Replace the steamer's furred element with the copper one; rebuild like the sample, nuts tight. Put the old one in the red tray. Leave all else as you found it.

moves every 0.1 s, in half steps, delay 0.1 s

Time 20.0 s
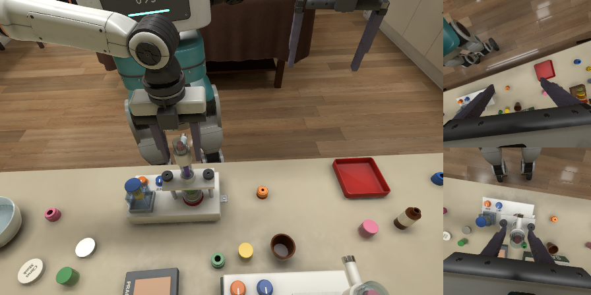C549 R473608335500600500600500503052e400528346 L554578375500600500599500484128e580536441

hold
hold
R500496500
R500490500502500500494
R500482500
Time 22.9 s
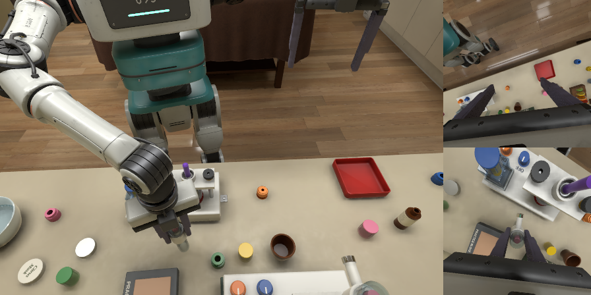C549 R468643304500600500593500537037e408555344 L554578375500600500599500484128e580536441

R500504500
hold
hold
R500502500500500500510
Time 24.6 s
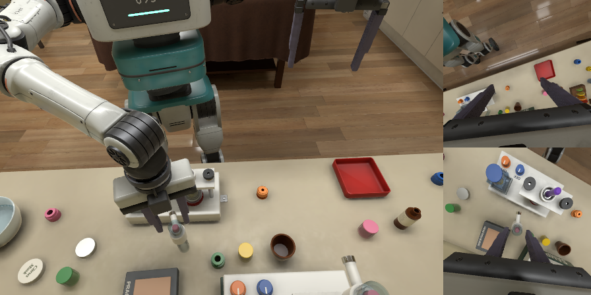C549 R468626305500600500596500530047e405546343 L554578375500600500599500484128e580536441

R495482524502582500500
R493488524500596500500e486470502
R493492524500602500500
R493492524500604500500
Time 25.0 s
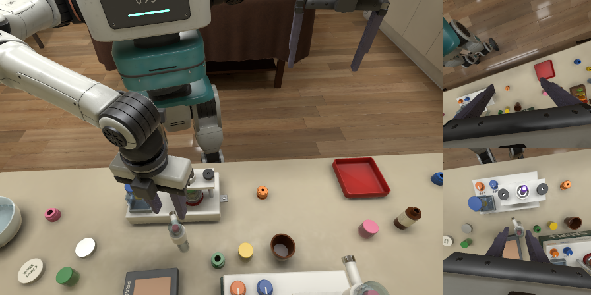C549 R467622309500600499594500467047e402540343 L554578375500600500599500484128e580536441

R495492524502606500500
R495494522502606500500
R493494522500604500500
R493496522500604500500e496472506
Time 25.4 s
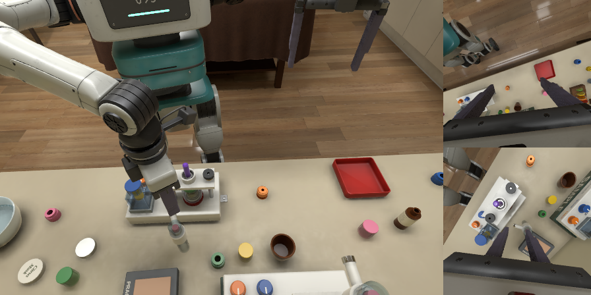C549 R466620315500600500542500409047e400535344 L554578375500600500599500484128e580536441

R495496520500606500500e498470508
R495496520500606500500e498472508 L500500500
R495498522500604500500e498472510
R495498522500604500500e500470512
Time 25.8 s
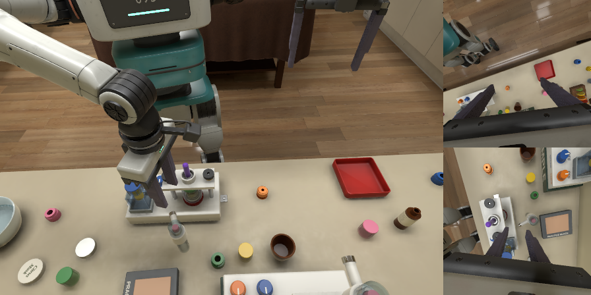C549 R464619319500600500465500406047e399529346 L554578375500600500599500484128e580536441

R495498520500604500500e502470512
R493498520500606500500e504468514
R493498522500606500500e504470514
R495498522500604500500e496484508
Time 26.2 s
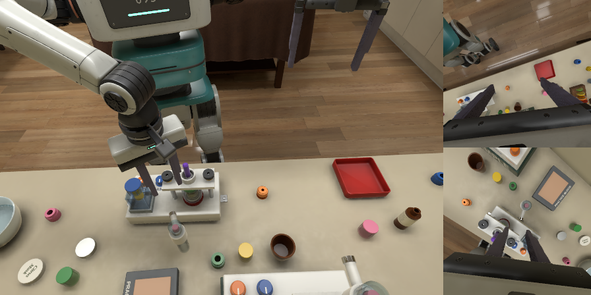C549 R463619324500600500408500460047e399522348 L554578375500600500599500484128e580536441

R495500524500604500500e496486506
R493502524500604500500e492490504
R493502524500604500500e496486506
R493504526500604500500e494490504
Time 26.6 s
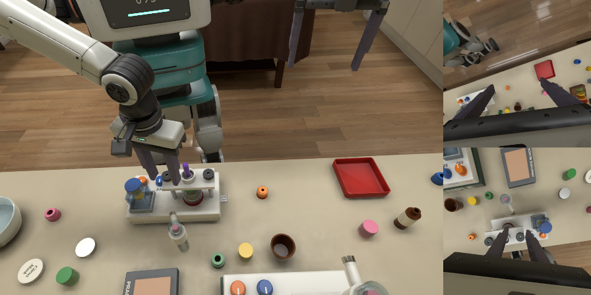C549 R462619329500600500407500537047e398519350 L554578375500600500599500484128e580536441

R493508526502596500500
R495512524502580500500
R495520518500556500500
R498530510500530500500
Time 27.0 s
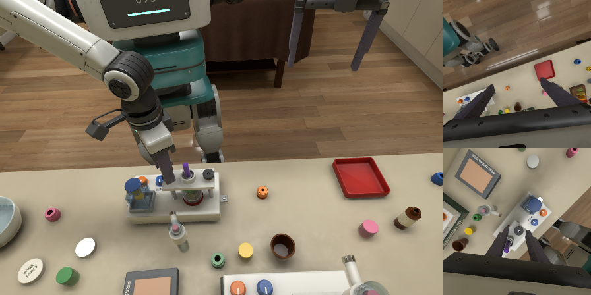C549 R461621334500600500449500586047e398516351 L554578375500600500599500484128e580536441

R498532504
R500524500500502500500
R500514500
hold
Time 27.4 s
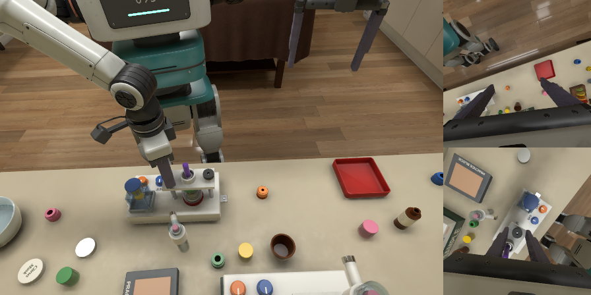C549 R460627335500600500457500590047e401517351 L554578375500600500599500484128e580536441

hold
R500500500
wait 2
R500500500500500500473
hold
R500502500
hold
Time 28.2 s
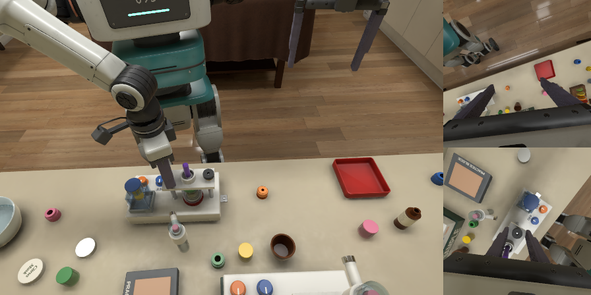C549 R460628335500600500457500590043e401517351 L554578375500600500599500484128e580536441

hold
hold
R500500500500478500500
R500500500500438500500e476528483
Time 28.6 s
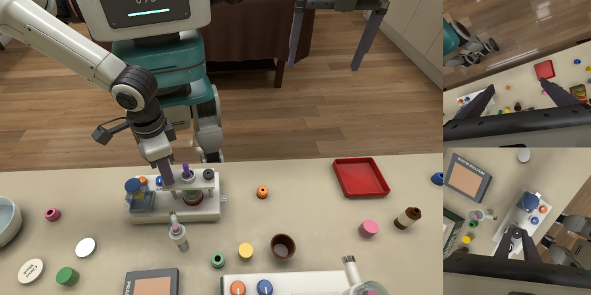C549 R460628335500600500455500589027e401517351 L554578375500600500599500484128e580536441

R500500500500408500490
R500500500500394500500
R500500500500390500500
R500500500500390500500
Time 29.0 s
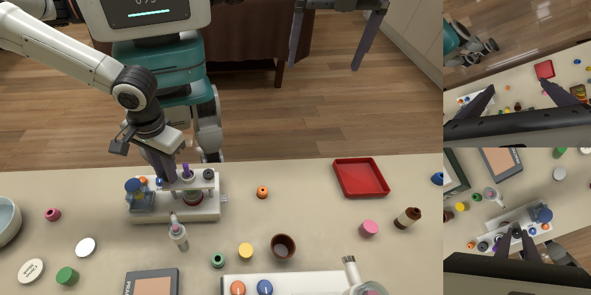C549 R460628335500600500408500539027e396523348 L554578375500600500599500484128e580536441

R500500500500392500500
R500500500500390500500
R500500500500390500500
R500500500500390500500
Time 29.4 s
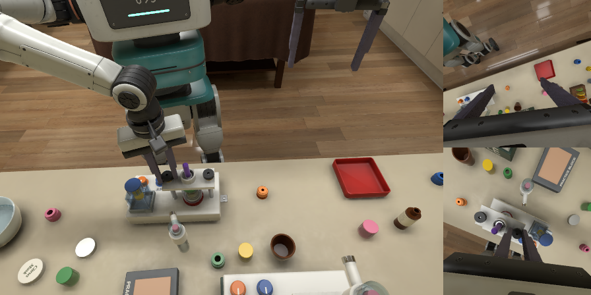C549 R460628335500600500409500458027e393528345 L554578375500600500599500484128e580536441

R500500500500390500500
R500500500500390500500
R500500500500390500500e496512496
R500500500500390502500
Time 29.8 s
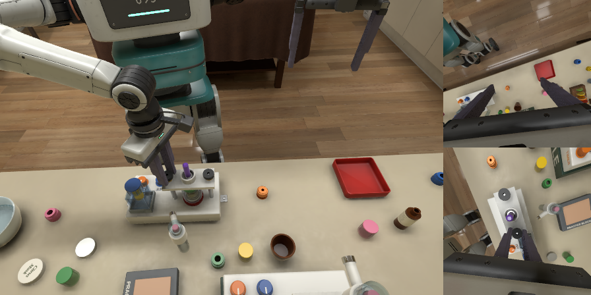C549 R461628335500600500470500405027e390533344 L554578375500600500599500484128e580536441

R500500498500390502500
R498500498500390500500
R498500498500390500500
R500500498500390500500e498510498
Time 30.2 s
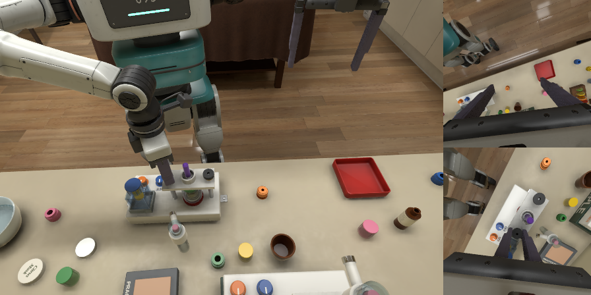C549 R461628335500600500550500413027e389536343 L554578376500600500599500484128e580536441

R500500498500390500500
R500500498500390500500
R500500498500390500500
R500500498500390500500
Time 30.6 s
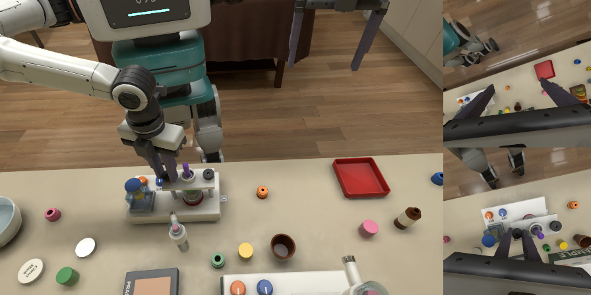C549 R460628335500600500598500479027e388539342 L554578376500600500599500484128e580536441

R500500498500390500500e498504500
R500500498500390500500
R500500498500390500500
R500500498500390500500
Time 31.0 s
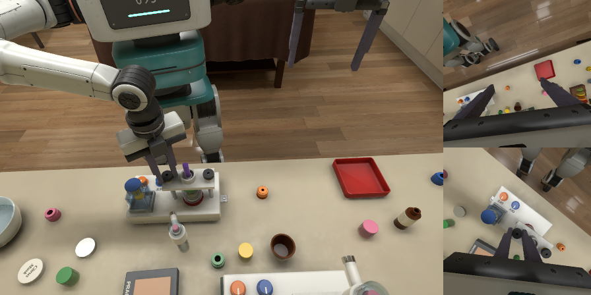C549 R460628335500600500581500558027e388541342 L554578376500600500599500484128e580536441

R500500498500414500500
R500500498500458500500
hold
hold
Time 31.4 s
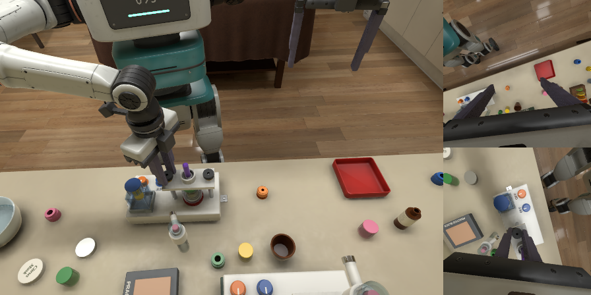C549 R460628335500600500543500590027e387543342 L554578376500600500599500484128e580536441

R500500498500502500511
hold
hold
hold
hold
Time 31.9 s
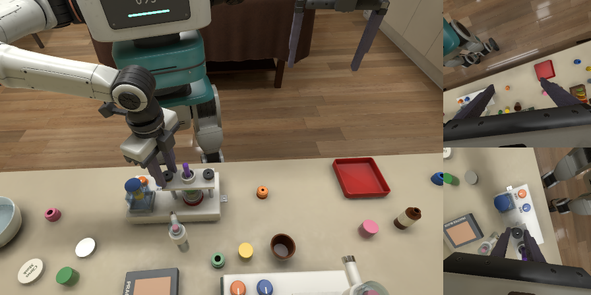C549 R460628335500600500544500590038e387543342 L554578375500600500599500484128e580536441

hold
R502500502500506500500
R502502502500536500500
R500502500500568500500e500486502
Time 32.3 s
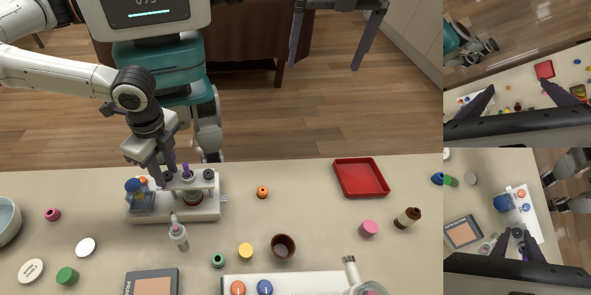C549 R460628335500600500549500587038e388543342 L554578375500600500599500484128e580536441

R500500500500592500500
R500498500500604500500
R500500500500610500500
R500500500500610500500
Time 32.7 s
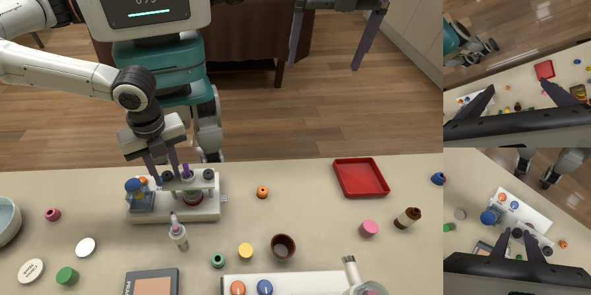C549 R461628335500600500594500534038e388541342 L554578375500600500599500484128e580536441

R500500500500610500500
R500500500500610500500e506486502
R500500500500610500500
R500500500500610500500
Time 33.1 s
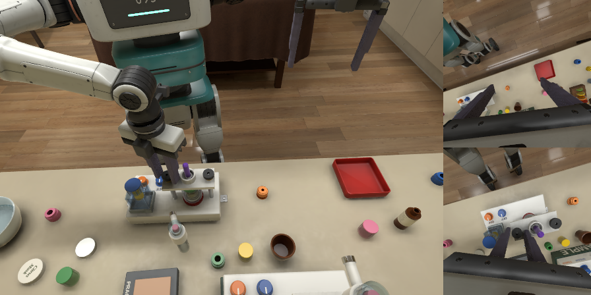C549 R460628335500600500588500453038e389539342 L554577375500600500599500484128e580536441

R500500500500610500500
R500500500500610500500e504482504
R500500500500610500500
R500500500500610500500
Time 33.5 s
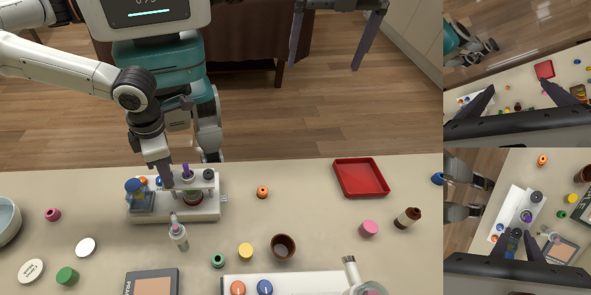C549 R460628335500600500525500403038e390536343 L554578375500600500599500484128e580536441

R498500500500610500500
R500498500498610500500
R500500500498610500500e508478506
R500500502500610500500
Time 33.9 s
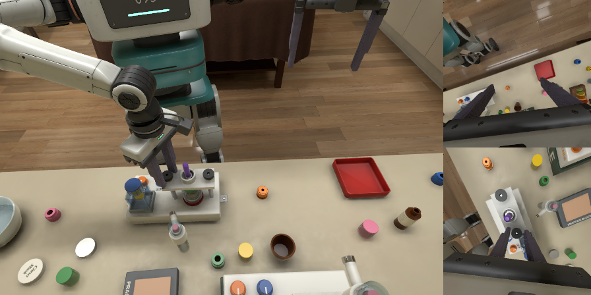C549 R460628335500600500445500417038e391533344 L554578375500600500599500484128e580536441

R502500500500610500500
R500500500500610500500
R500500500500610500500e510478508
R500500500500610500500
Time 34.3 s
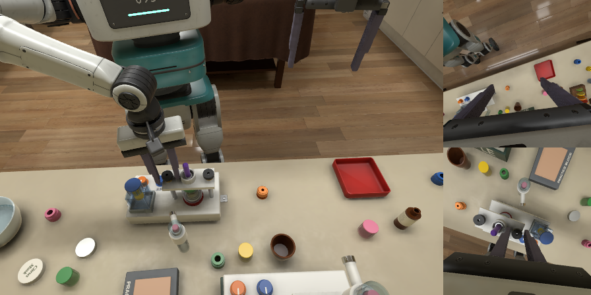C549 R460628335500600500401500485038e393529345 L554578375500600500599500484128e580536441

R500500500500610500500
R500500500500610500500
R500500500500608500500e518472515
R500500500500608500500
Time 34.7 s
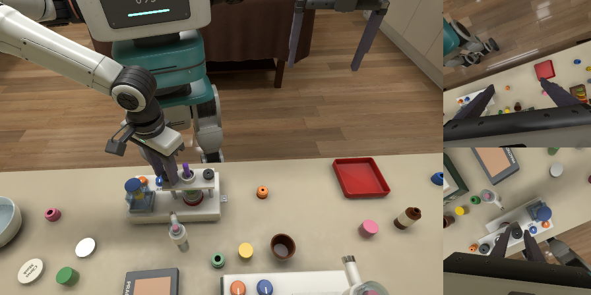C549 R460628335500600500422500563038e395524347 L554578375500600500599500484128e580536441

R500498500500610500500
R500500500500602500500
R500500500500564500500
hold
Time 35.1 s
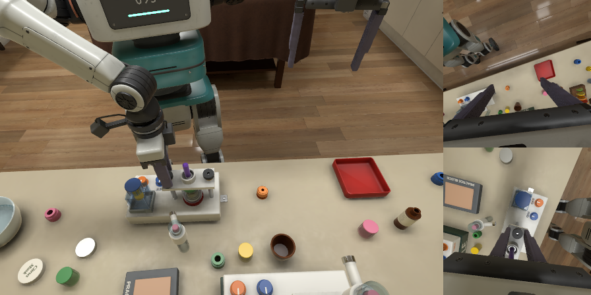C549 R460628335500600500487500599038e400519350 L554578375500600500599500484128e580536441

hold
R500500500500500500500
hold
hold
R500500500500500500483
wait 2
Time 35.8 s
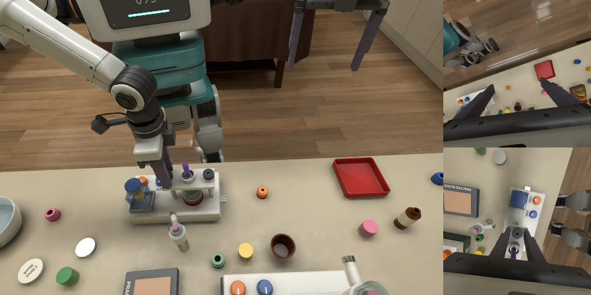C549 R460628335500600500492500600038e400518351 L554578375500600500599500484128e580536441

hold
hold
hold
R500500498500498500500
R500500498500494500490
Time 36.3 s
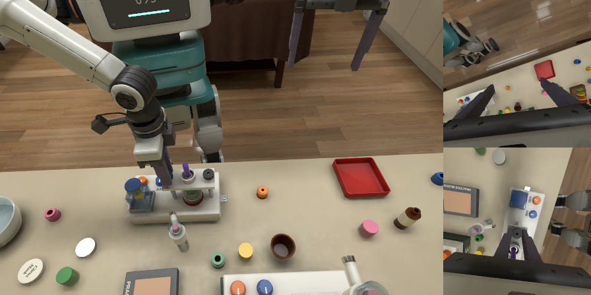C549 R460628335500600500492500600027e400518351 L554578375500600500599500484128e580536441

R500500498500484500500
R500500498500448500500
R500500498500410500500
R500500498500394500500
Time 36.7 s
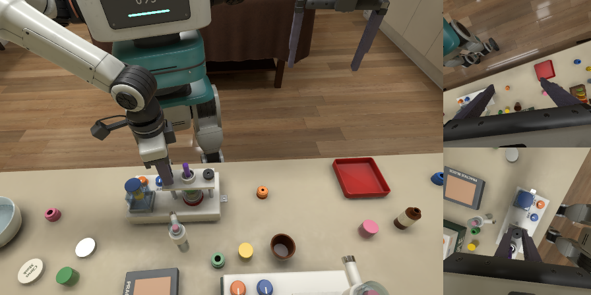C549 R460628335500600500464500593027e399519350 L554578376500600500599500484128e580536441

R500500498500390500500
R500500498500390500500
R500500498500390500500
R500500498500390500500
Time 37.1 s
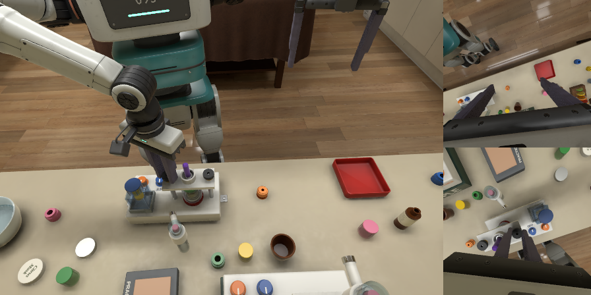C549 R460628335500600500407500537027e395525347 L554578375500600500599500484128e580536441

R500500498500390500500
R500500498500390500500e490514494
R500500498500390500500
R500500498500390500500
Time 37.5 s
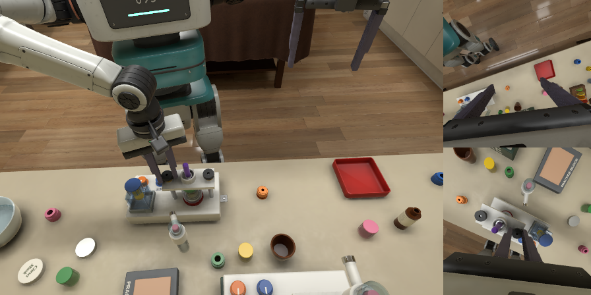C549 R460628335500600500410500456027e393529345 L554577375500600500599500484128e580536441

R500500498500390500500
R500500498500390500500
R500500498500390500500
R500500498500390500500e494510498
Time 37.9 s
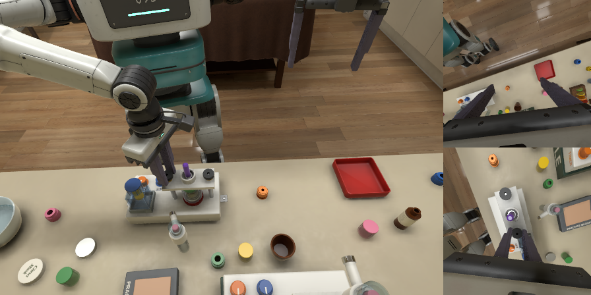C549 R460628335500600500472500404027e391534343 L554578376500600500599500484128e580536441

R500500498500388500500
R500500498500388500500
R500500498500390500500
R500500500500390500500
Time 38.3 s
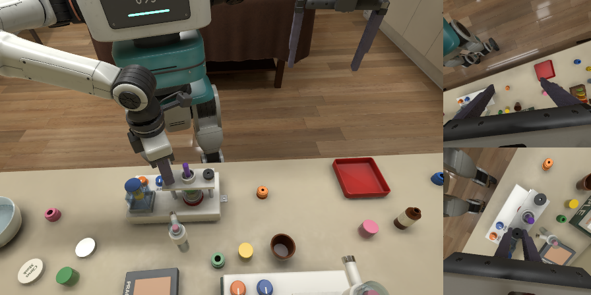C549 R460628335500600500553500415027e389537343 L554578376500600500599500484128e580536441

R500500500500390500500e496510498
R500500500500390500500
R500500500500390500500
R500500500500390500500
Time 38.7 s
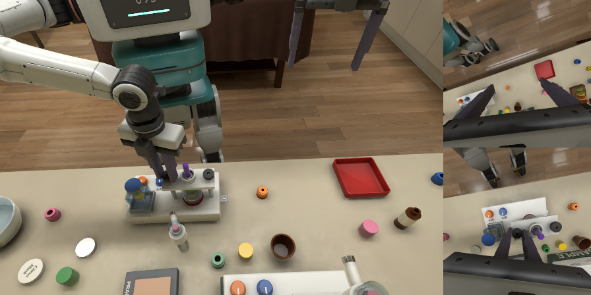C549 R460628335500600500598500482027e388539342 L554578375500600500599500484128e580536441

R500500500500390500500e496504500
R500500500500390500500
R500500500500390500500
R500500500500390500500
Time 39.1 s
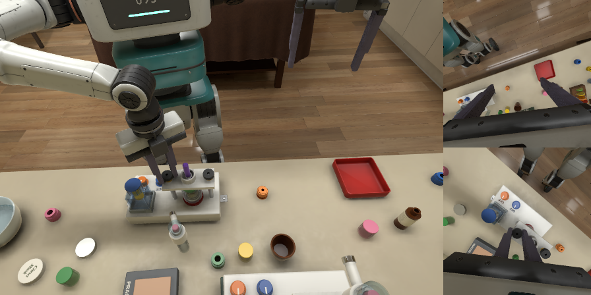C549 R460627335500600500580500561027e388541342 L554578375500600500599500484128e580536441

R500500500500396500500
R500500500500436500500
R500500498500478500500
hold
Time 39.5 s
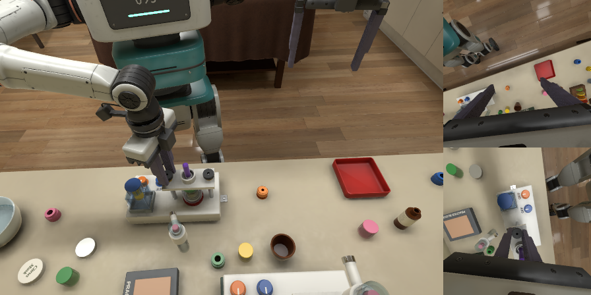C549 R460627335500600500532500595027e387544342 L554578375500600500599500484128e580536441

hold
R500500498500500500511
hold
hold
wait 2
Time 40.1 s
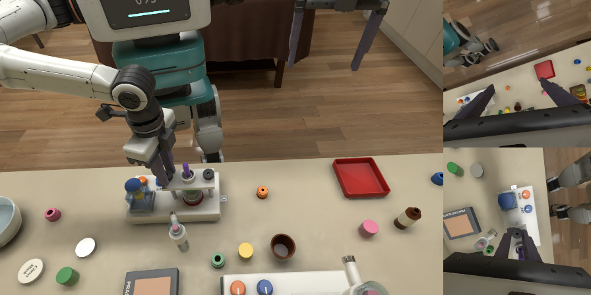C549 R460627335500600500531500595033e387544342 L554578376500600500599500484128e580536441

hold
R500500502
R500500502500502500500
R500500500500512500500
R500500500500550500500e504486502
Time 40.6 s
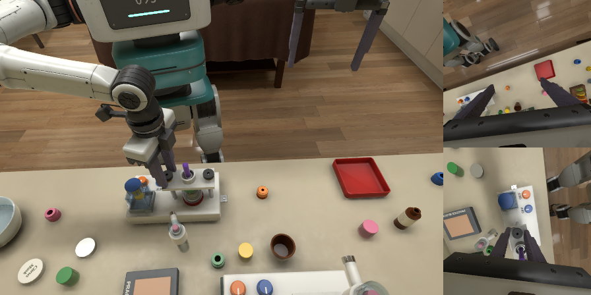C549 R460627335500600500532500595038e387544342 L554578375500600500599500484128e580536441

R500500500500588500500
R500500500500606500500
R500500500500610500500
R500500500500610500500
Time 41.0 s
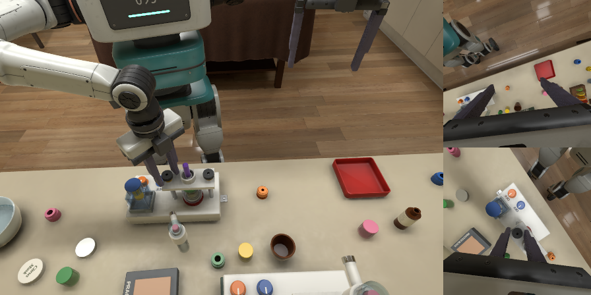C549 R460628335500600500577500563038e388542342 L554578375500600500599500484128e580536441

R500500500500610500500
R500500500500610500500e504486502
R500500500500610500500
R500500500500610498500
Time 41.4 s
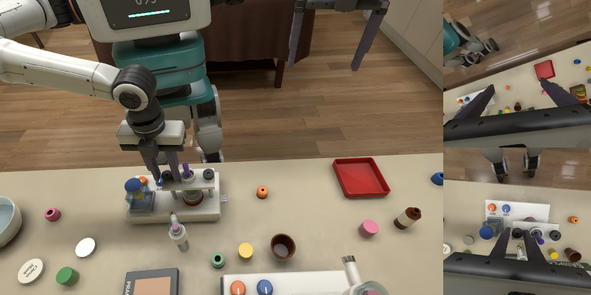C549 R460628335500600500599500485038e389540342 L554577375500600500599500484128e580536441

R500500502500610498500
R500500500500610500500e506486502
R500500500500610500500
R500500500500610500500
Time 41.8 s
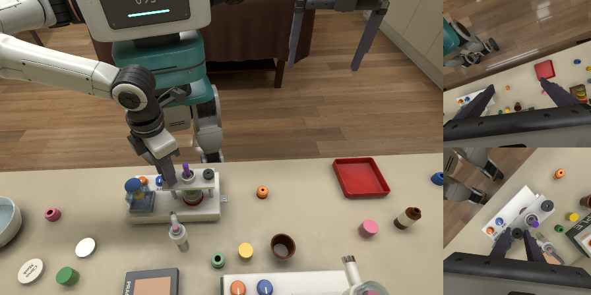C549 R460628335500600500555500417038e389537343 L554577375500600500599500484128e580536441

R500500500500610500500e506484504
R500500500500610500500
R500500500500610500500
R500500500500610498500
